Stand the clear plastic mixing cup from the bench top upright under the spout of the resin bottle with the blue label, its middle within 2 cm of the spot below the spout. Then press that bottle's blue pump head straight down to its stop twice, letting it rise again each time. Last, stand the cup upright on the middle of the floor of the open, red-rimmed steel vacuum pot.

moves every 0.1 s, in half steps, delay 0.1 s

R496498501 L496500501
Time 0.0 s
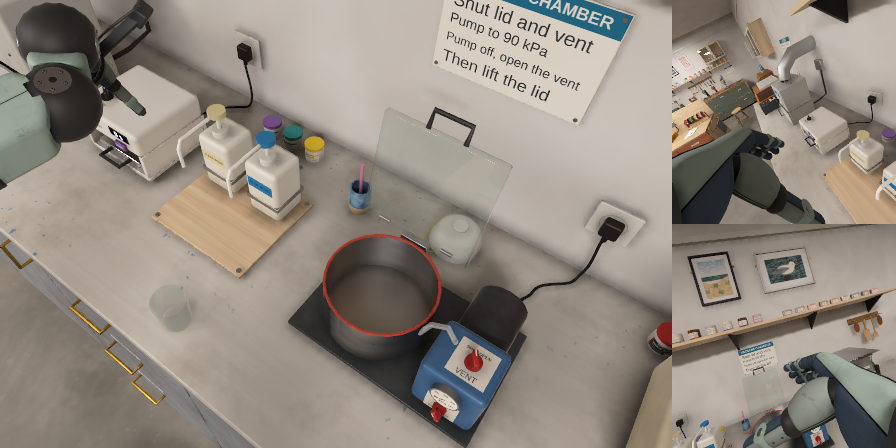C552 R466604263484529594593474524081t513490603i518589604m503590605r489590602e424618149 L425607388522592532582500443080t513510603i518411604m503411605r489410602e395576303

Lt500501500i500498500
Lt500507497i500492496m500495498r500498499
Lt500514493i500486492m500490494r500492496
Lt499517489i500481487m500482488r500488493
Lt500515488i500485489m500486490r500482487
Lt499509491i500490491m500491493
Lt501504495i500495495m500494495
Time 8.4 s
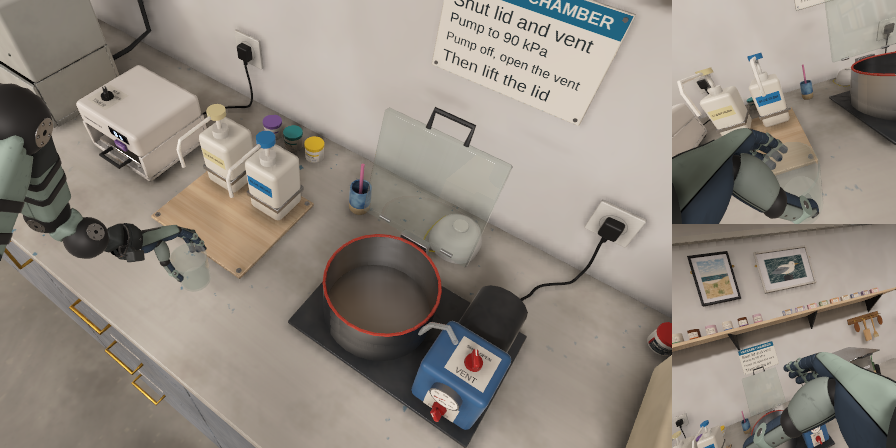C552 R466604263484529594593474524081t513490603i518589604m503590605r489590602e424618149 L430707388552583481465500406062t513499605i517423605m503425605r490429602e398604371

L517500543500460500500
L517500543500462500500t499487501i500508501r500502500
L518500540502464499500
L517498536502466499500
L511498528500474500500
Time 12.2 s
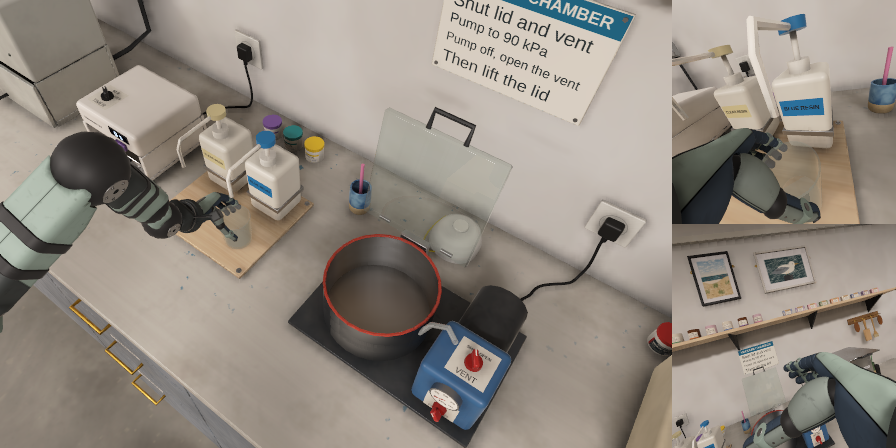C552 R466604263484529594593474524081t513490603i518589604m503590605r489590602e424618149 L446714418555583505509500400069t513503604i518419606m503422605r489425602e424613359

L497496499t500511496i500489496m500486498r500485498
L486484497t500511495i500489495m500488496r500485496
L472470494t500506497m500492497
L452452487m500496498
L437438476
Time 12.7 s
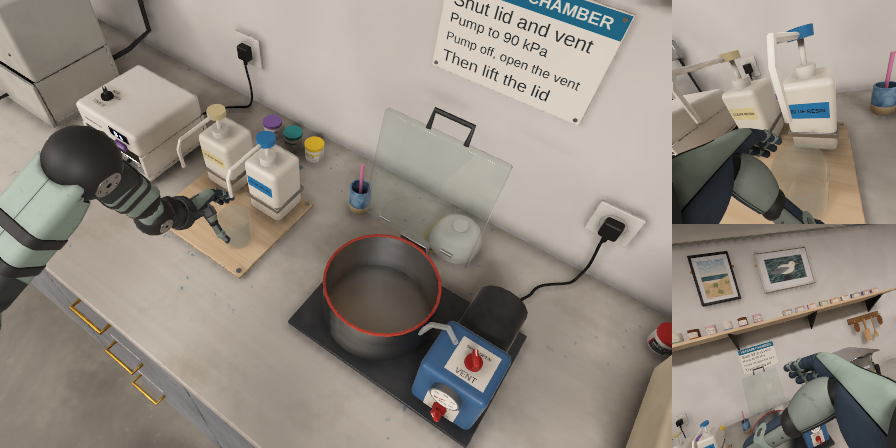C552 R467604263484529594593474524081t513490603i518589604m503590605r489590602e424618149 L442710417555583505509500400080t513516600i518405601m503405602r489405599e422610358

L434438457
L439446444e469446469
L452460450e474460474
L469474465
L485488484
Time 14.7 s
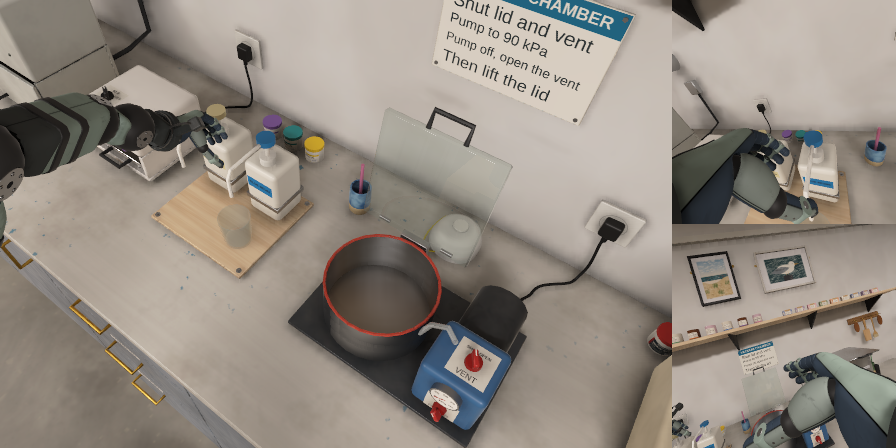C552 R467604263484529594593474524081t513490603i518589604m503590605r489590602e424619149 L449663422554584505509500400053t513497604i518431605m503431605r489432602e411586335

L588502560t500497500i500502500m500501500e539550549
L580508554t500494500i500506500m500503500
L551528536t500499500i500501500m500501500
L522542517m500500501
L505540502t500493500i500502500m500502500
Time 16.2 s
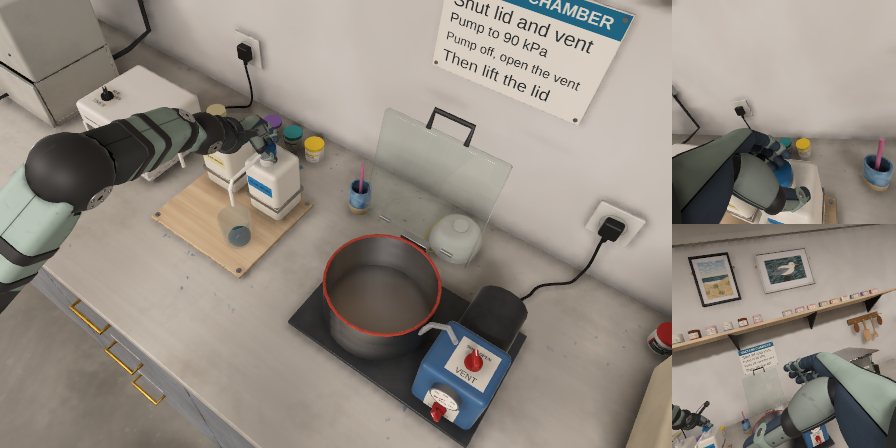C552 R466604262484529594593473524081t513490603i518589604m503590605r489590602e425618149 L468678437554584507509503400039t513486604i518435605m503435605r491434601e424605350

Lr498501502
L499524498
L499510498r497501502
L499492498
L499472498r497501502
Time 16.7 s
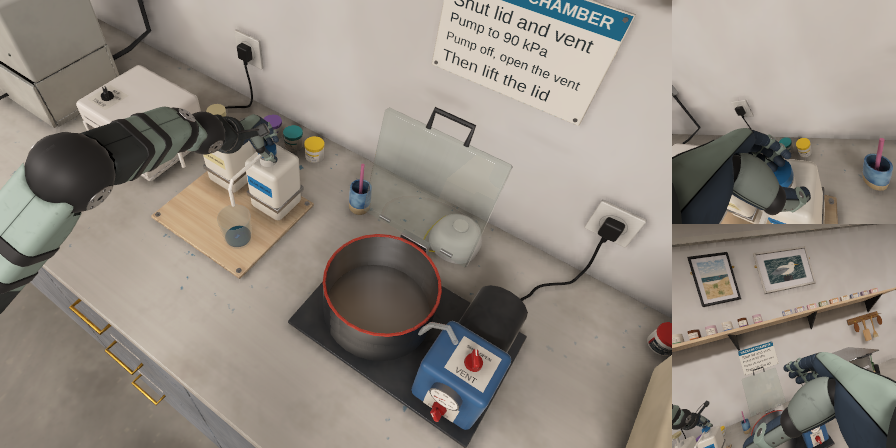C552 R466604263484529594593474524081t513490603i518589604m503590605r489590602e425619149 L469677436553584507509502400039t513486604i518435605m503435605r490434602e424605350

L497456497r497500502
L497458497
L497470497e496492495
L497490499
L497504499r502500499
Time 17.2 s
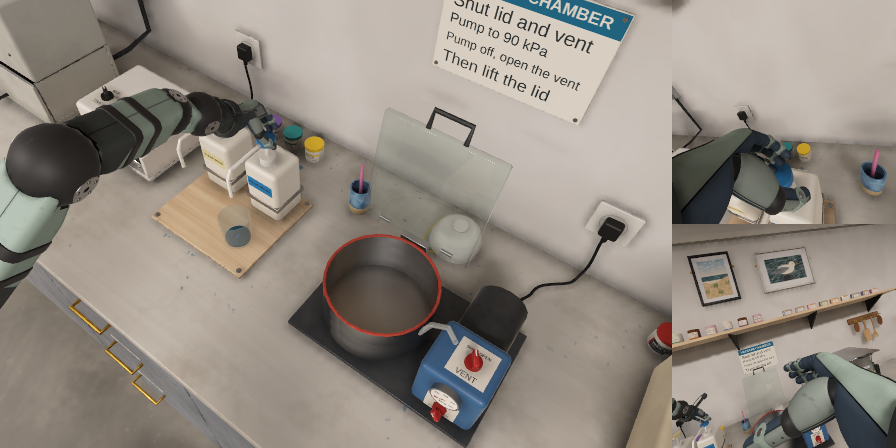C552 R466604263484529594593474524081t513490603i518589604m503590605r489590602e424619149 L469668436553584505509500400039t513486604i518435605m503435605r487434604e422600348

L497518499
L497524499
L497528497r501499499
L497530499
L497532499
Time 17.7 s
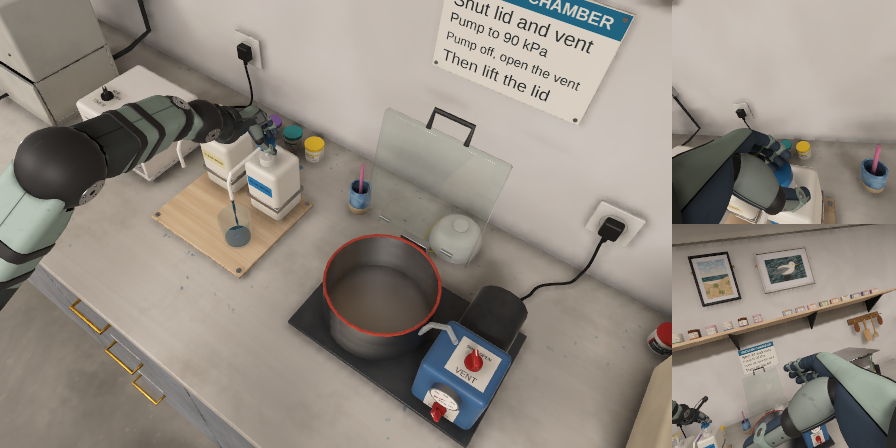C552 R466604263484529594593473524081t513490603i518589604m503590605r489590602e424618149 L469673436554584505509501400039t513486604i518435605m503435605r490434602e423602349

L499534498
L499536498
L499538498r498500501
L498532501
Lr498499502
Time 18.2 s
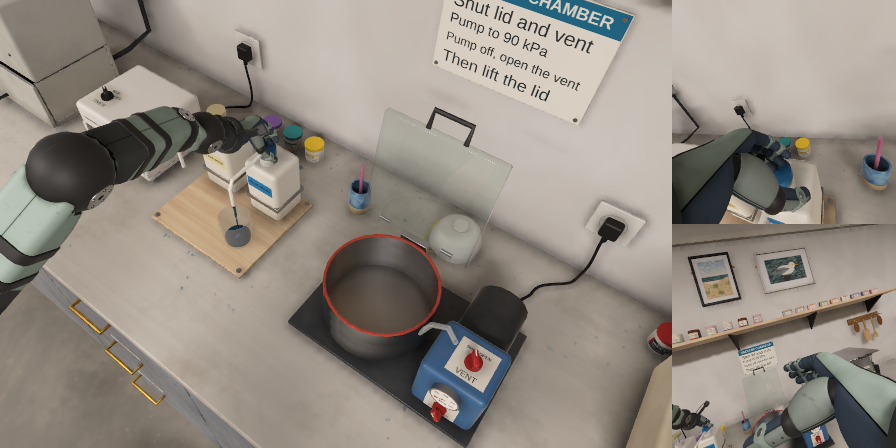C552 R466603262484529594593473524081t513490603i518589604m503590605r489590602e424619149 L468678436554584507509502400039t513486604i518435605m503435605r491435600e424604350

Lr498499503
hold
Lr497499503
L499526498
L500516500t500504500i500496500m500496500r496494502
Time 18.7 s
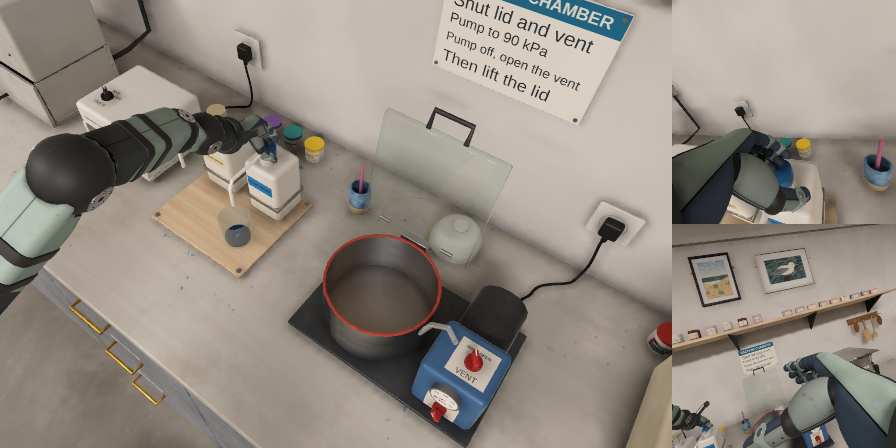C552 R466604262484529594593473524081t513490603i518589604m503590605r489590602e425619149 L468678436553584507509503400039t513486604i518435605m503435605r491435601e425605350

L500500500t500508500i500493500m500493500r495489502
L500478500t500511500i500490500m500490500r495485501
L496454501t500512500i500489500m500489500r496482500
L488440498t500512500i500488500m500489500r496480499
L482432492t500512500m500489500r496478497
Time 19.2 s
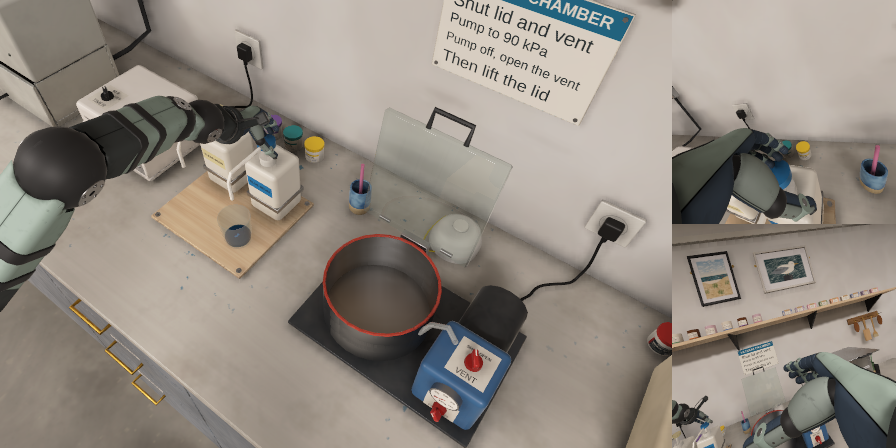C552 R467604263484529594593474524081t513490603i518589604m503590605r489590602e424619149 L469671436553584506509501400062t513498605i518423605m503423605r487421603e423601348

L458446476t500511498i500491499m500489499r500485497e479460469
L430472454499500498500t500511497i500489497m500488498r504493498
L414490441t500509496i500489496m500489497r505498498
L408498437m500493497
L405504439499500498500t500504498r501500499
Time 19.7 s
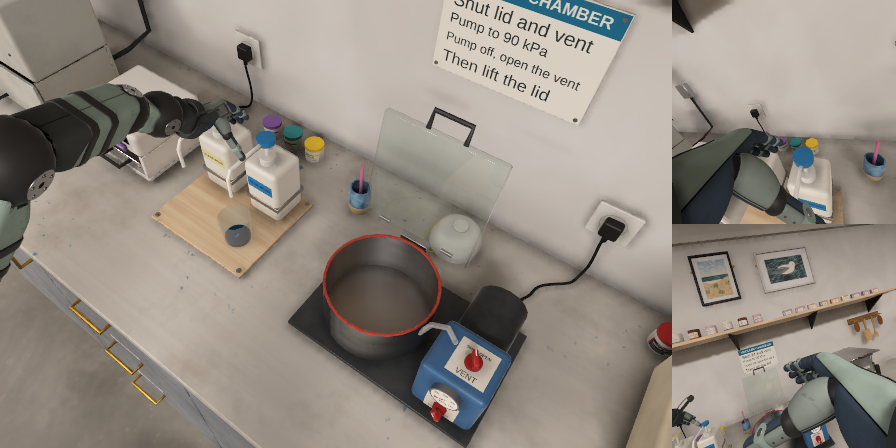C552 R466604263484529594593474524081t513490603i518589604m503590605r489590602e424618149 L454662426554584505509500400080t512515601i518407602m503406603r489404599e416590339

L407510440
L416528445499500498500e471480481
L424550449e482492503
L441574459499500498500e491506532
L462592470t500500499e504522559
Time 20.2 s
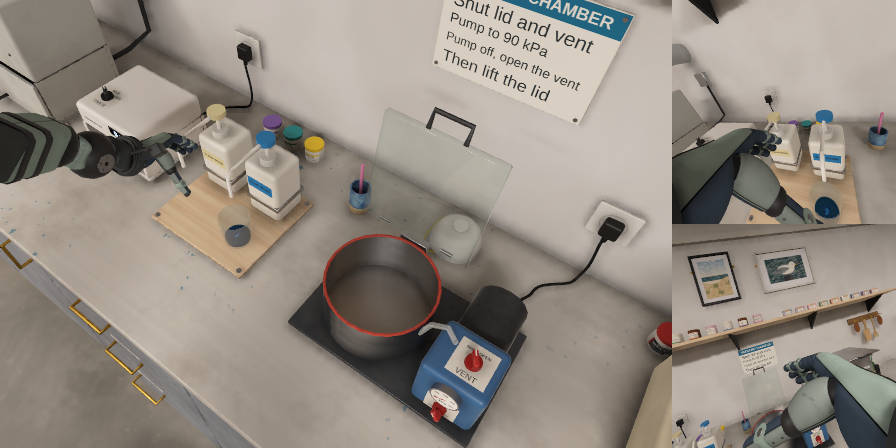C552 R466604263484529594593474524081t513490603i518589604m503590605r489590602e424618149 L432670410556583505509500400080t512517600i518405601m503404602r489404599e407582333

L477600481499502498500e514538574
L486598486
L490580491499500498500
L493556492
L495530493
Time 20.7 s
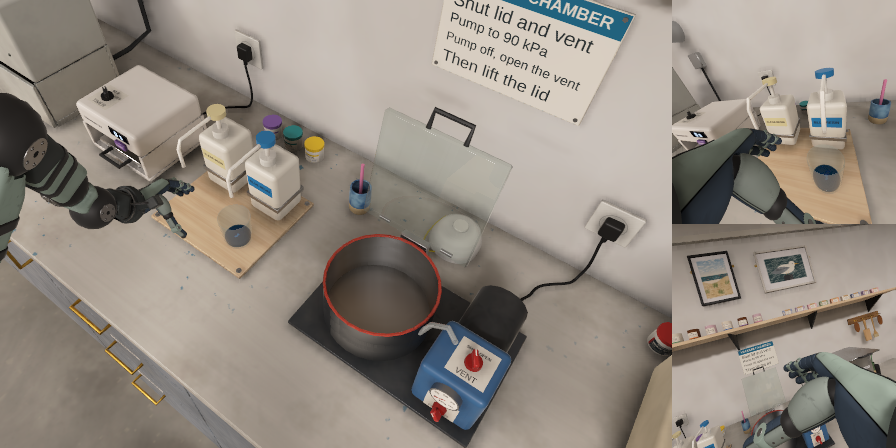C552 R467604263484529594593474524081t513490603i518589604m503590605r489590602e424618149 L428693406558582505509500400080t513517600i518405601m503404602r489404599e409591350

hold
hold
hold
L501500502
L506506510
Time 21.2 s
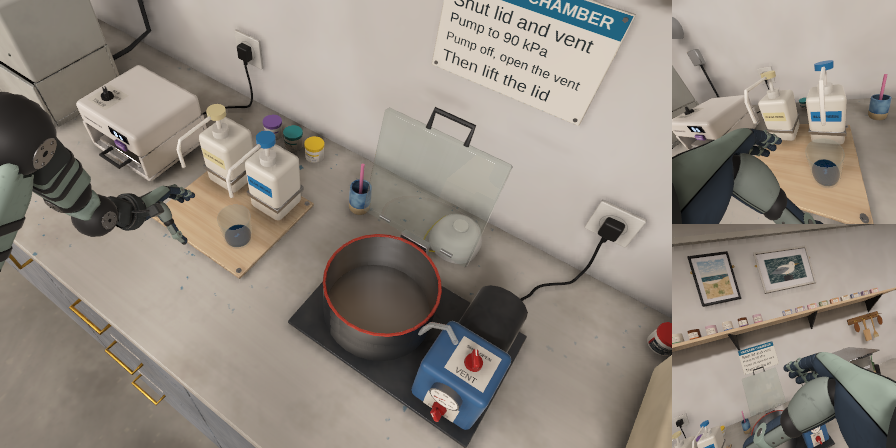C552 R466604263484529594593474524081t513490603i518589604m503590605r489590602e424618149 L428696405558582505509500400080t513517600i518405601m503404602r489404599e410594353

L516514519
L528524534
L541532544
L547540544
L549544537
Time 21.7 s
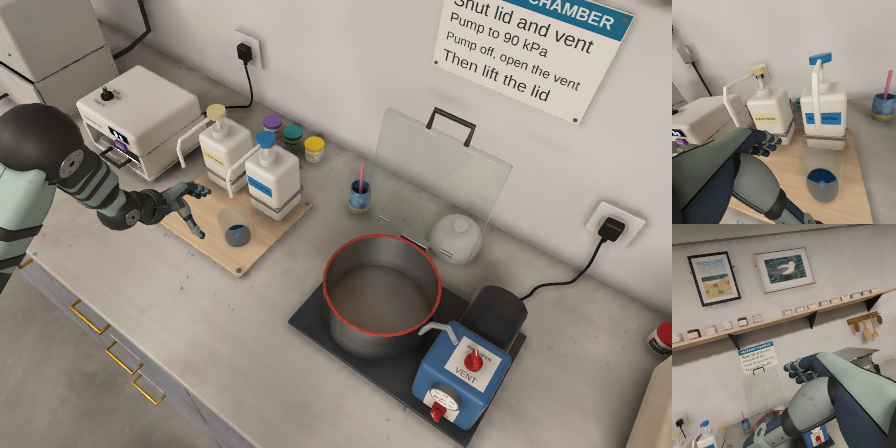C552 R466604263484529594593474524081t513490603i518589604m503590605r489590602e424618149 L435702414558582505509500400080t513517600i518405601m503404602r489404599e414600356

L544544524
L539540511
L529532502
L522524500
L510512498
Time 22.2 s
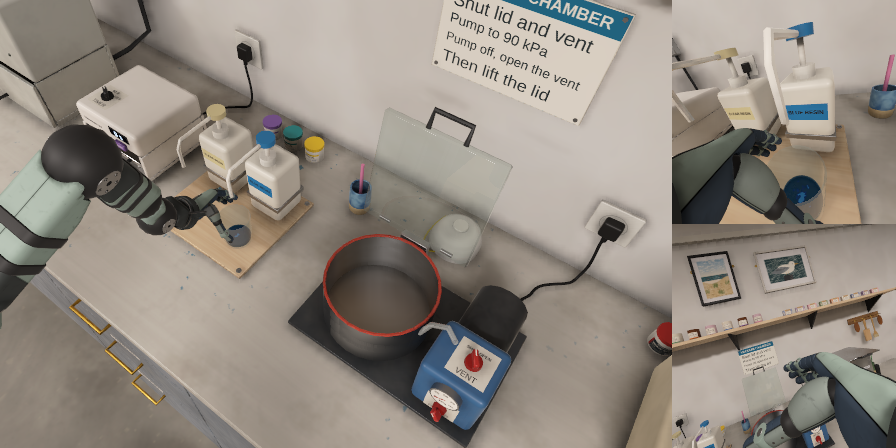C552 R466604263484529594593474524081t513490603i518589604m503590605r489590602e424618149 L446713419557582505509500400080t513517600i518405601m503404602r489404599e421611360

hold
L497498499
hold
Lt500499501i500504502m500501501r500501501
Lt500495503i500507503m500505503r500505503
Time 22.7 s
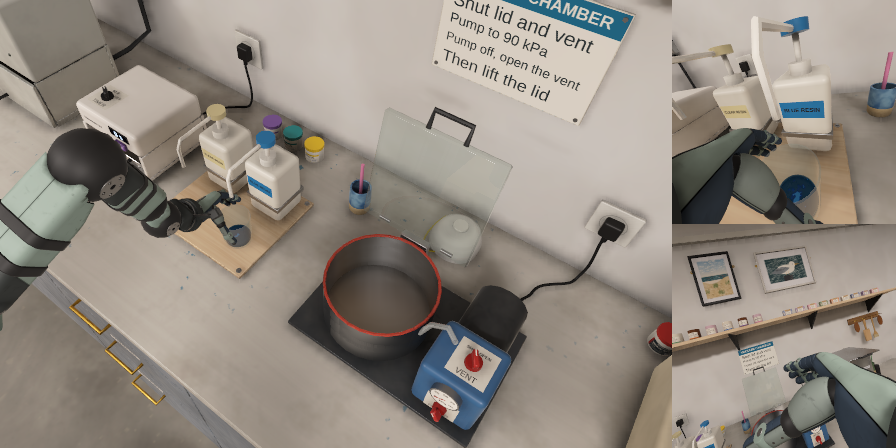C552 R466604263484529594593474524081t513490603i518589604m503590605r489590602e424618149 L447714419557582505509500400080t513517600i518405601m503404602r489404599e422613360

Lt500492504i500510504m500508503r500508503
Lt500490504i500511502m500511502r500511502
Lt500489502i500509501m500512501r500512501
Lt500490501i500508500m500510500r500511500
Li500508500m500510500r500510500
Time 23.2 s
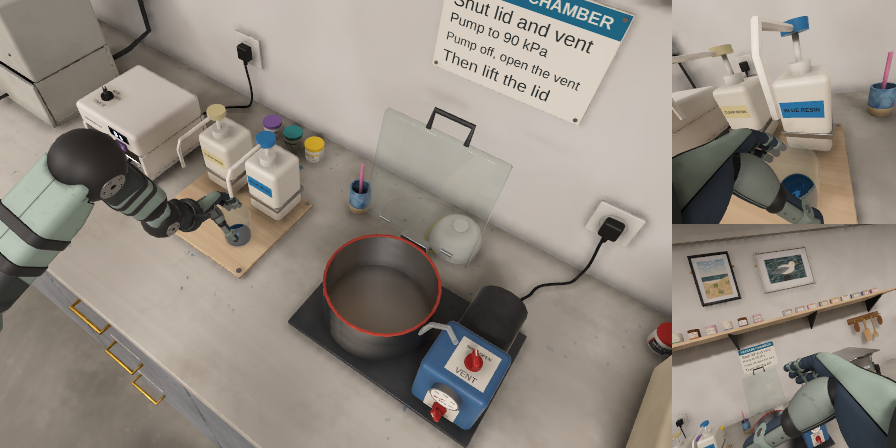C552 R466604263484529594593474524081t513490603i518589604m503590605r489590602e424618149 L447714419557582505509500400074t513505604i518419605m503417605r489417602e422613360

Lt500497500i500509500m500510500r500510500
Li500501500m500511500r500511500
Lt500496501i500502501m500501501r500505500
Lt500489501i500504500m500499500
Lt500482501i500508500m500499500
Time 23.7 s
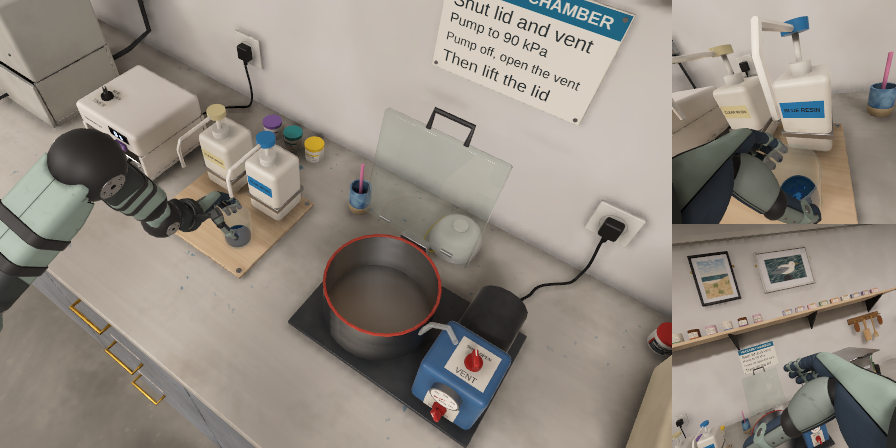C552 R466604263484529594593474524081t513490603i518589604m503590605r489590602e424618149 L447714419557582505509500400065t513503604i518424605m503426606r489429602e422613360

L499496496t500481500i500510500m500503499
L497486493t500484500r500502500
L493474481
L483472451501504497500
L473476420502506499500
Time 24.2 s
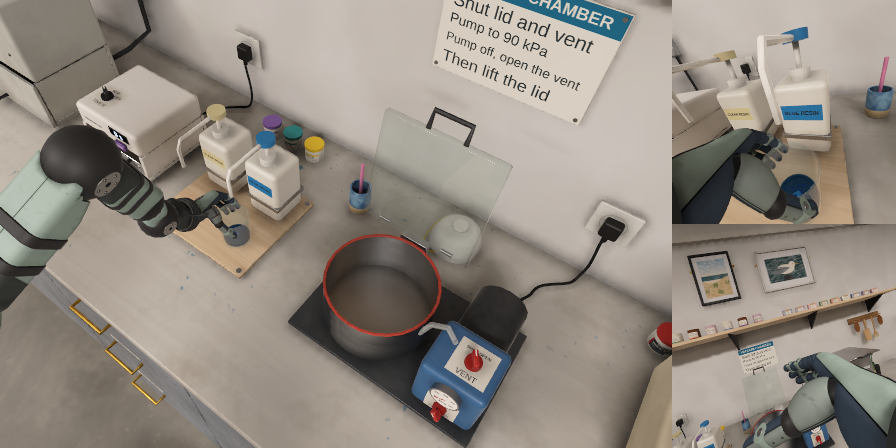C552 R467604263484529594593474524081t513490603i518589604m503590605r489590602e424618149 L446711416558582505509500400062t513499604i518424605m503425605r489428602e422610359

L475470404500506500500
L488456406500508500500
L508434424500510500500
L527416444500512500500
L541408458500512500500
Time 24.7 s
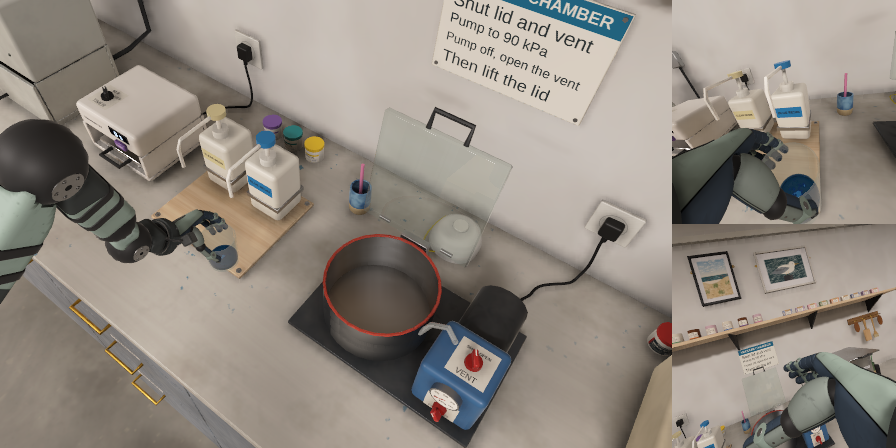C552 R466604263484529594593474524081t513490603i518589604m503590605r489590602e424618149 L445698393558581501501500400062t513499604i518424605m503425605r489428602e420597346

L551408465500512500500
L565420470498512501500e484466416
L581434470498514501500
L595454473500514500500
L604470476500512500500
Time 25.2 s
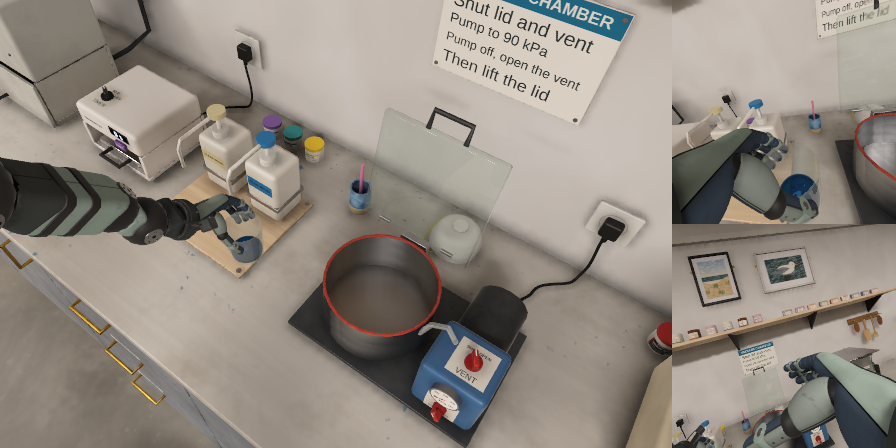C552 R466604263484529594593474524081t513490603i518589604m503590605r489590602e424618149 L463678384558582493489500401062t513499604i518424605m503425605r489428602e414585324

L608488479499512498500
L607496481501512497500
L607502483499510498500
L609502483500510500500
L607504483500510500500
